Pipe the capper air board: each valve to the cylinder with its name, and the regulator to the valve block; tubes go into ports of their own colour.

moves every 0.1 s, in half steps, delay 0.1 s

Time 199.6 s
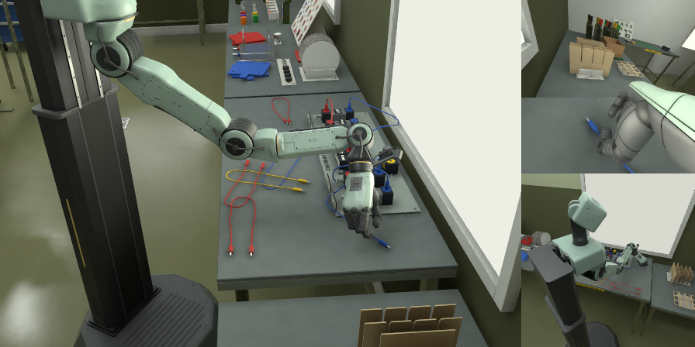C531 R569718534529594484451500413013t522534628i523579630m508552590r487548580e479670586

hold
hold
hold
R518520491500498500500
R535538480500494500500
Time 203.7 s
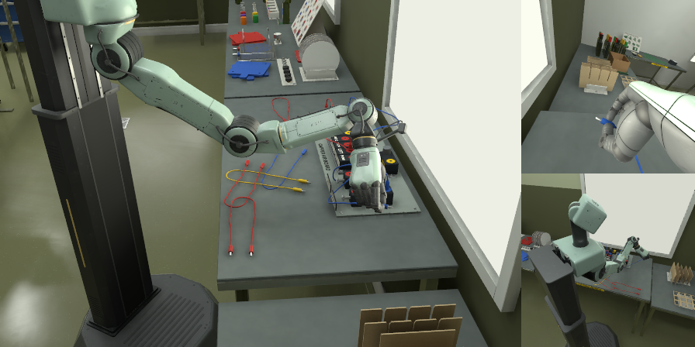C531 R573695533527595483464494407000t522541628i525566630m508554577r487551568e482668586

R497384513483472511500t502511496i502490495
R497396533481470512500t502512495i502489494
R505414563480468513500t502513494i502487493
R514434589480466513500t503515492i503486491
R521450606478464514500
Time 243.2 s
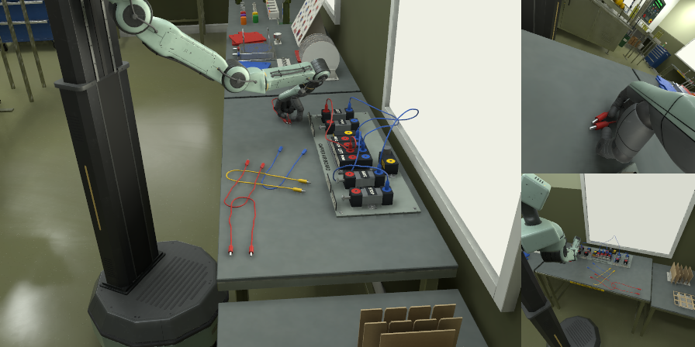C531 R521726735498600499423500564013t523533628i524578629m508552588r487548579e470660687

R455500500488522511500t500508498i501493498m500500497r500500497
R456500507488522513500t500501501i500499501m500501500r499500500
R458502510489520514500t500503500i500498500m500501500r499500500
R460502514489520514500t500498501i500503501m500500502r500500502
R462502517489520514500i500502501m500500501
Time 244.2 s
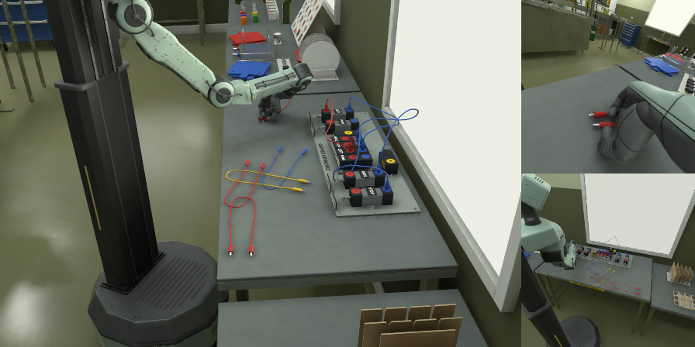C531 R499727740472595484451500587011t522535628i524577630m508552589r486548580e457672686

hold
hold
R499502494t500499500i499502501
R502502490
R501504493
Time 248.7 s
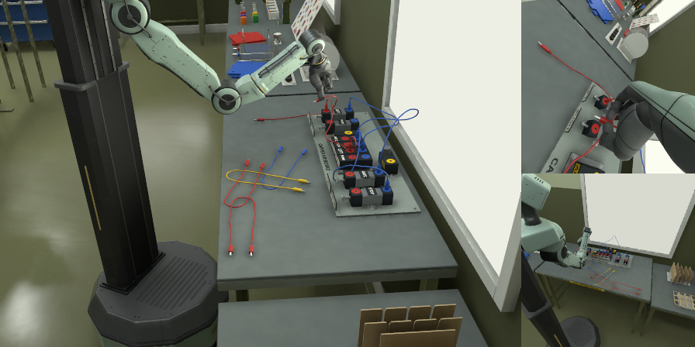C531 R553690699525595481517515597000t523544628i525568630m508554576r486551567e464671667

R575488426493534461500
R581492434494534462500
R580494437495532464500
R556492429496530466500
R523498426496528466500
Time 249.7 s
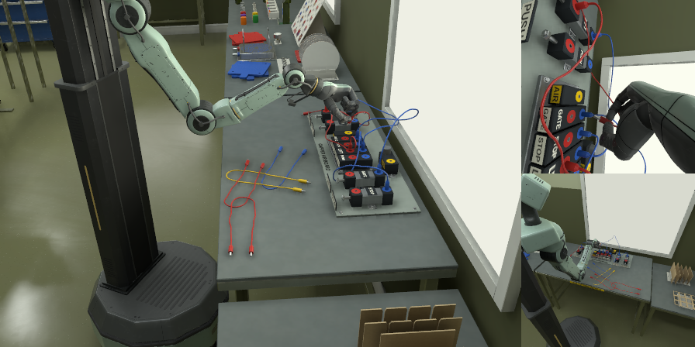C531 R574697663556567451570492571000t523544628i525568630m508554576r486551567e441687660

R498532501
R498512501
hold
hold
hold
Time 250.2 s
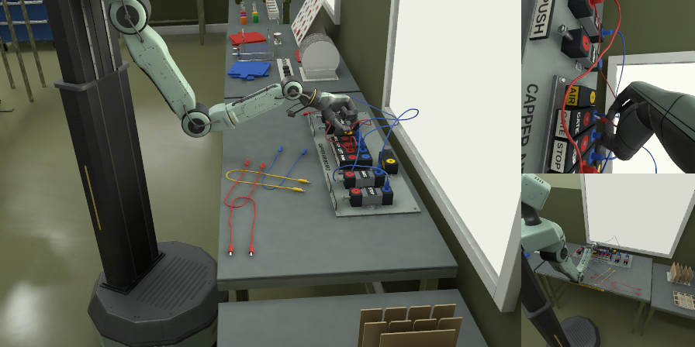C531 R574703663557566451570492571000t523544628i525568630m508554576r486551567e439687660

hold
R500500500
R497504499492502493500t502513493i502486492r500501500
R491514496479504481500t502512494i502487493
R487520497478502480500i502488493
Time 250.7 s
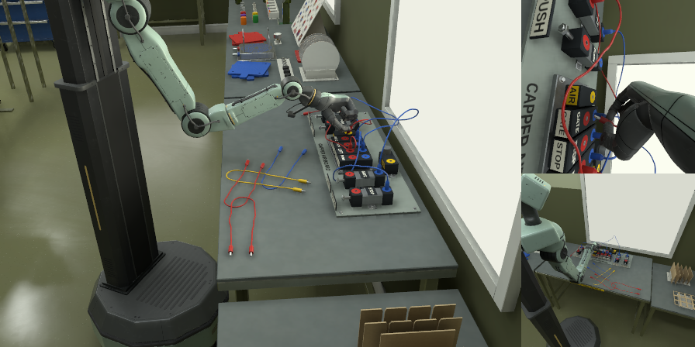C531 R573704663559561447571492570000t523544628i524568631m508554576r486552567e436689661

R492516502489500488500t502511494
R496510502
R496508502t501511495i502489494
R496508505
R493504508
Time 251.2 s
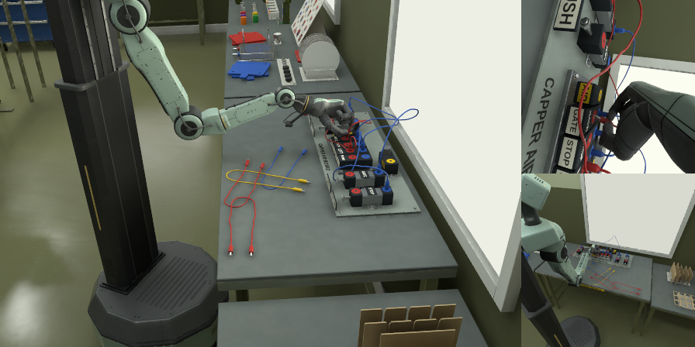C531 R572706663563552443571492570000t523544628i524568631m508554576r486552567e432690661

R491502509
R491504509
R495504507
hold
hold
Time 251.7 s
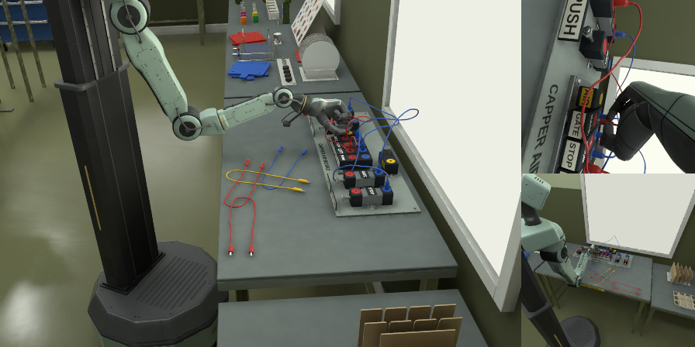C531 R570706664563552443570492570000t522544629i524568631m508554576r486552567e431691661

R499502503
hold
hold
hold
R498502501499500498500
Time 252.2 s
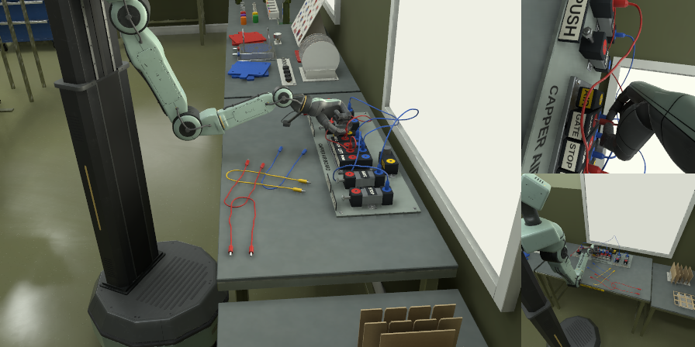C531 R570706665563552443571492570000t521544629i524568631m508554576r486552567e431691661

R498504501496500497500t505518490i504483489m500500501r500499501
R497504504495500494500t506526483i506475482
R497510504t506527482i506475481
R496516502501500497500t506528482i506474481m500500499
R497528499505500497500i506474480r500501499
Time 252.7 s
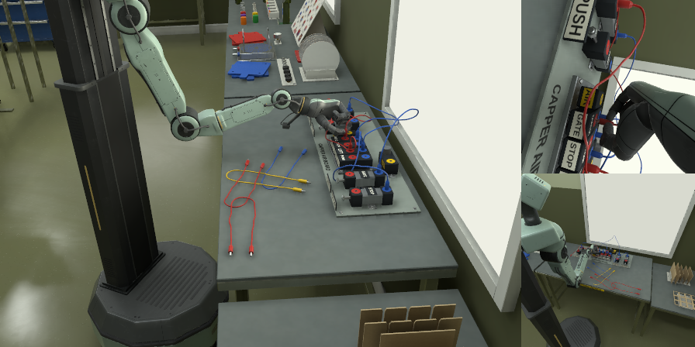C531 R570706665565548441570491571000t522544629i524568631m508554577r486551568e429691661

R497536499506500495500
R495544498507500496500
R495548498506500499500
R495542498t507527482i506473480
R496536500
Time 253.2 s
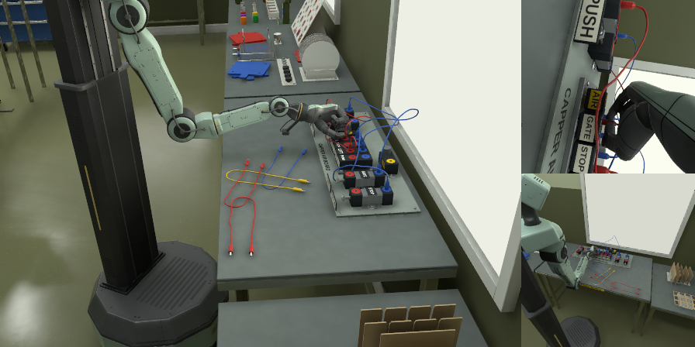C531 R569710665568547444569483570000t518545628i524569632m508554576r486552567e426692661

R500520500496502509500
R504502503492502511500
R502500504493500508500
R501500502
hold
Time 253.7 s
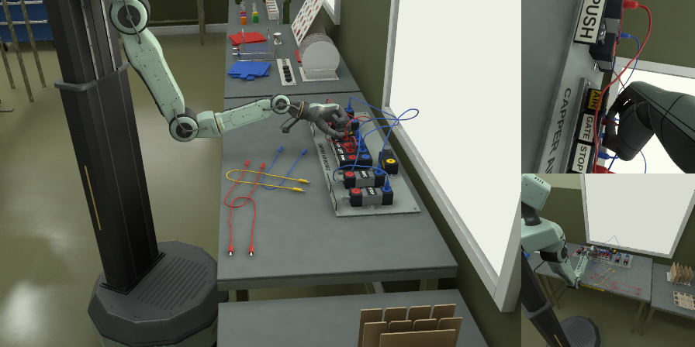C531 R569710665565549442570490570000t518545628i525568632m508554576r486552567e428692661

hold
R501500502
R501498502t506521487i504479485
Rt502507496i501492496
R501498502t500499500i499500500
Ri500501500
Rt500499500
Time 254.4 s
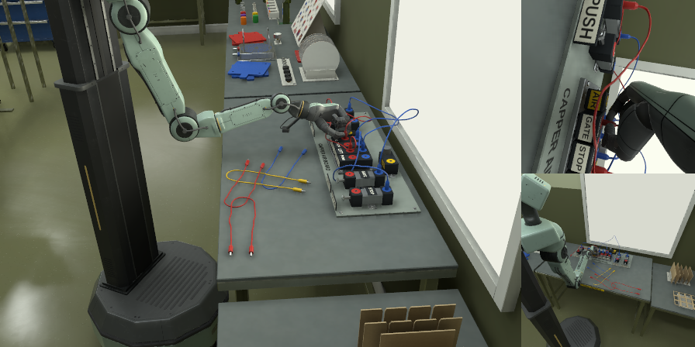C531 R569710665565549442570490570000t518543629i524568632m508554576r486552567e428692661

Ri500502500
Rt500498500i500504500
Rt501493499i499508499m500499504r500498503
Rt503490500m500499508r500497507
Rt503494500m500498509r500497508
R498496501m500500507r500498507
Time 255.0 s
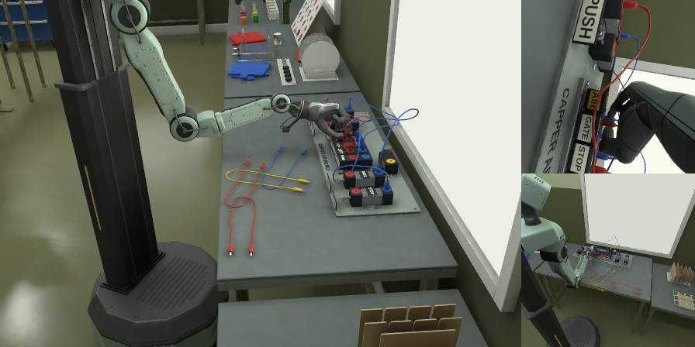C531 R569710665565548442570490570010t520535628i524577631m508552582r486549572e428692661

R485484514m500500505r500500505
R471470535501500502500m500501504r500500504
R462458562505496511500
R462454584513492520500
R464460597517488529500
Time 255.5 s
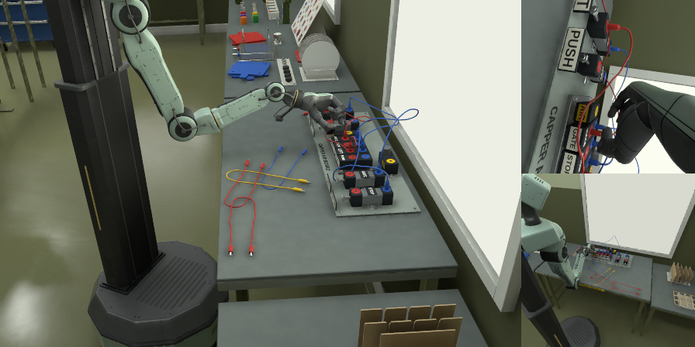C531 R563702675564554445569491572011t522534628i524578631m508552589r486548580e426692663

R469470601520486535500i500500499
R470478605523484540500
R470488605525482544500
R470496605526482543500
R470506605526482543500
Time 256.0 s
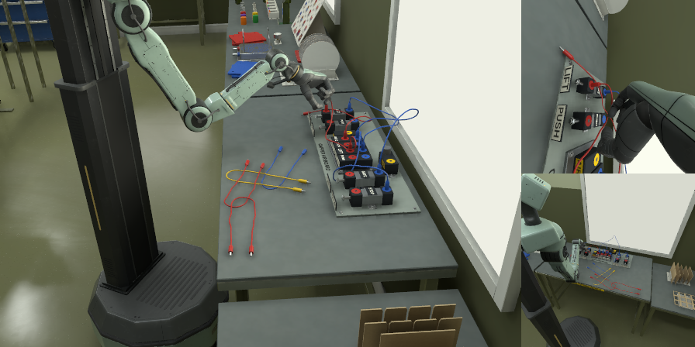C531 R553697704547582466560499580011t522534628i524578630m508553589r486548580e438687670

R470516603526484543500
R470524600524484539500
R474536599521486537500
R478546592518488531500
R493550571514492520500
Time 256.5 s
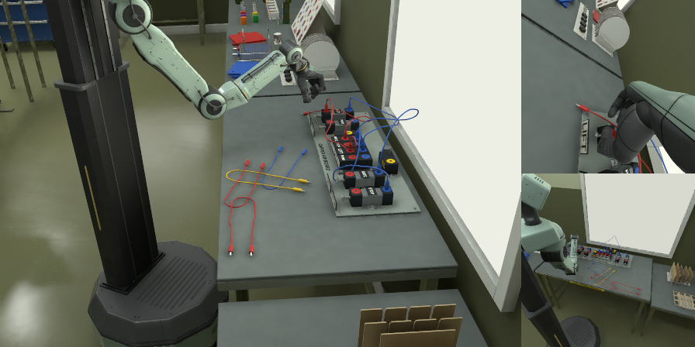C531 R543706736515599491547501588011t522534628i524578630m508553589r486548580e451678679

R507548544510494511500
R512534523
R510522511503500501500
R505512502
hold
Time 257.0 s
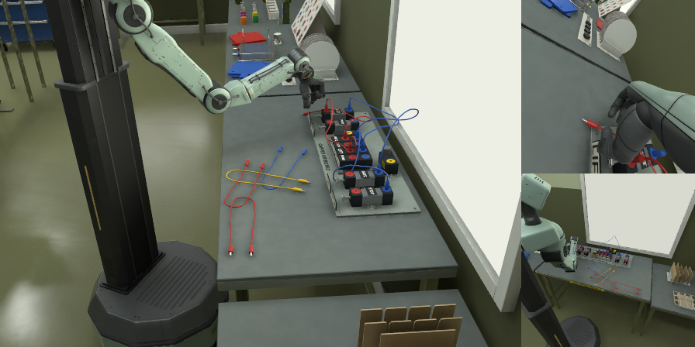C531 R545715743510599495544500590011t522534628i524578630m508553589r486548580e454676681

hold
hold
R496514502502500504500
R492528506503498505500
R490534507503498505500
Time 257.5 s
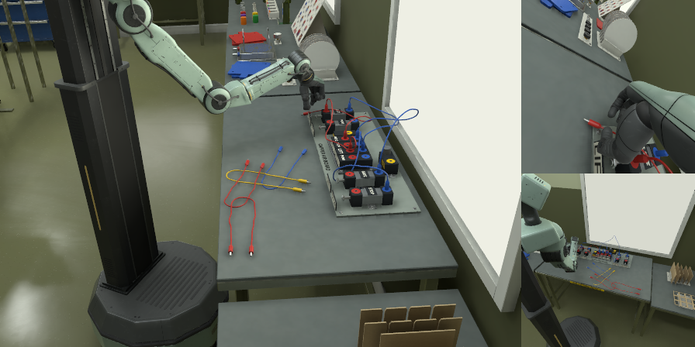C531 R544717743508600496544500590011t522534628i524578630m508553589r486548580e454676681

R489534505502498504500
R494532501501498502500
R498528501
R500516500
hold
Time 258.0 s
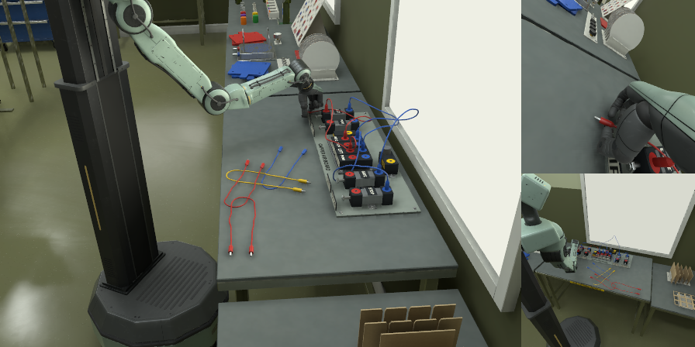C531 R543725744506600497543500590011t522535628i524578630m508553589r486548580e453677681

hold
Rt501501500i500499500
Rt500505500i500495500
hold
Ri500495500
Ri500495500
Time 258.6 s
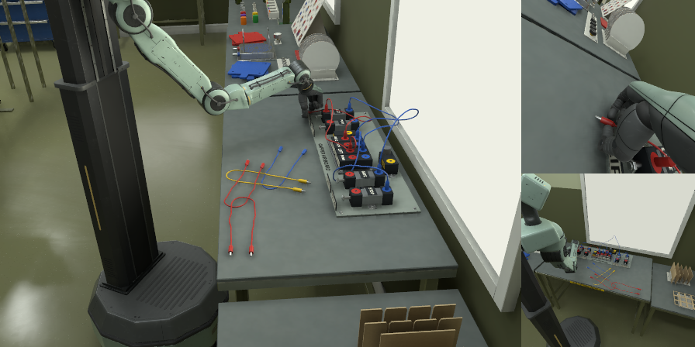C531 R543725744506600498543500590005t522539628i524573630m508553589r486548580e453677681

Ri500495500
Rt500501500i500495500
Rt500503500i500501500
Rt501500500i500499499
Rt501502499i501497498m500500498r500500498
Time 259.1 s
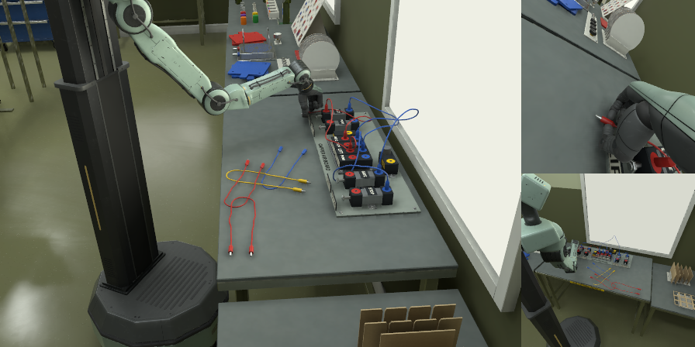C531 R543725744506600498543500590001t522540628i524570631m508553589r486548580e453677681

Rt501504498i501494497m500500496r500500496
hold
R500498500t501505498i501495498m500500496r500500496
R500492500m500500496r500500497
R500482500m500500496r500500497
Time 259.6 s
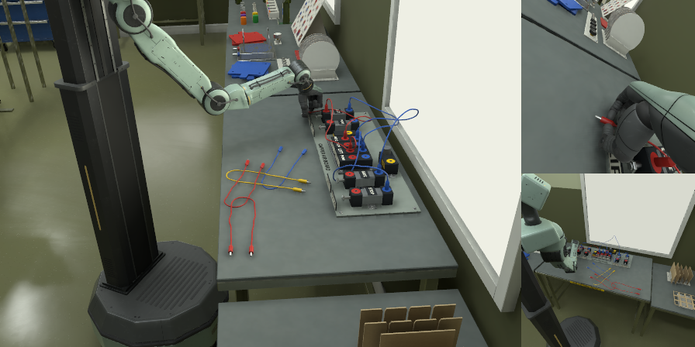C531 R543725744506600498543500590000t522541628i525567630m508553583r487548574e453677681

R500472500t500506498m500500496r500501497
R499466498i500495498m500500496r500501497
R499460498
R500460500t501505498m500500497r500501497
R500472500
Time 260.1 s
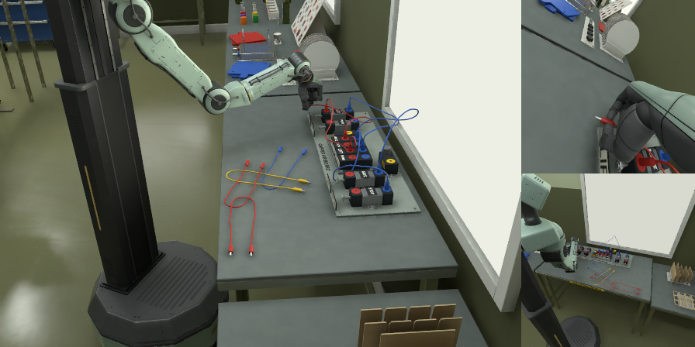C531 R543716744506600498543499590000t522541628i525568630m508553578r486549570e454676681

Rm500501498r500501498
hold
hold
R502474499t502509496i502491496m500500501r500501500
R502444499t503515493i503486493
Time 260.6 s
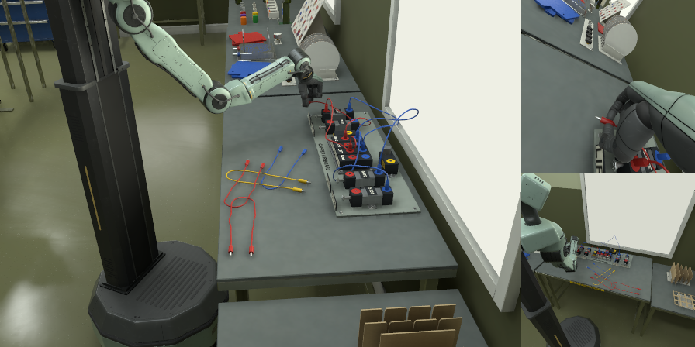C531 R543712744506600498543500590000t522541628i525567630m508554576r486551568e455675681

R504414500499502498500i503486492
R505398497497504495500t502516492i501485491m500500499
R507388496495504494500
R507390496494504492500t504516493r500500499
R512390492493504490500
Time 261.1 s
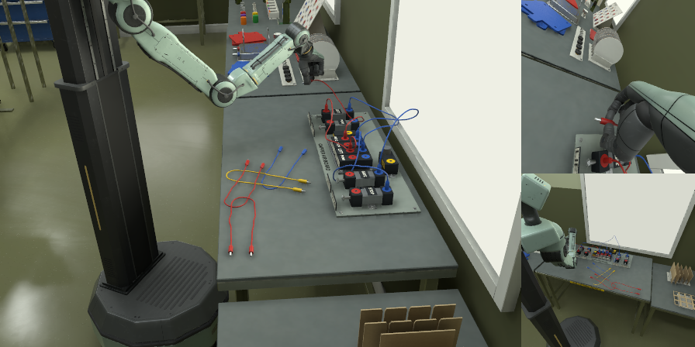C531 R544687743510599495545500589000t521543628i526566630m508554576r486552568e459671684

R514398479493504490500
R516422447493506490500
R517452415493506490500
R519478396494506488500
R518496390492506488500
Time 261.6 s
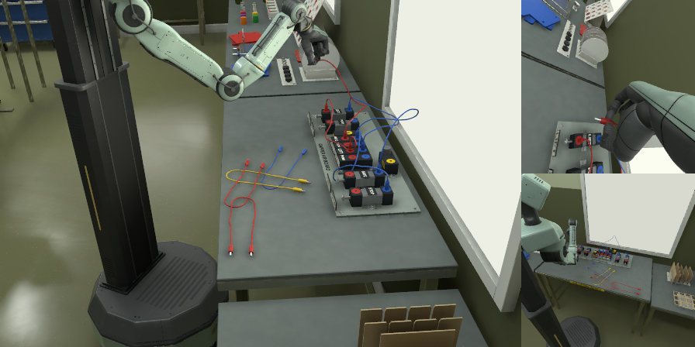C531 R549666729520597489550500587000t521543628i526567631m508554576r486551567e466665684

R514508392492508488500
R515512393491508487500
R514516392491508487500
R514518392491508487500
R514518392490508485500
